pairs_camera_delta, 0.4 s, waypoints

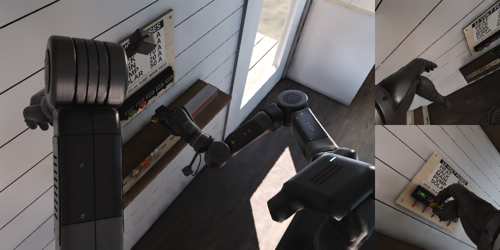R -93 -22 972, -73 -21 66, -29 -77 -56, 2, tips 14 38 123, 24 55 125, 6 56 125, -10 42 56, -22 42 51. L -177 13 504, -1 63 77, 79 48 -38, 96, tips 15 12 123, 21 -106 124, 4 -106 125, -13 -107 122, -28 -104 102. Base. Camera 906, 1 -63 -77

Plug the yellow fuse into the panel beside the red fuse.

R: position x=+12 y=-47 z=+22 rotation rx=+11.6 ry=-11.2 rz=+9.3 grip=-2 thumb thumb_x=+8 thumb_y=+42 thumb_z=-26 index index_x=-6 index_y=-23 index_z=-12 middle middle_x=-1 middle_y=-21 middle_z=-12 ring ring_x=-1 ring_y=+0 ring_z=+1 little little_x=+0 little_y=+0 little_z=+0 | L: position x=+0 y=+0 z=+0 | base forward=+0 left=+0 turn_left=+0.0
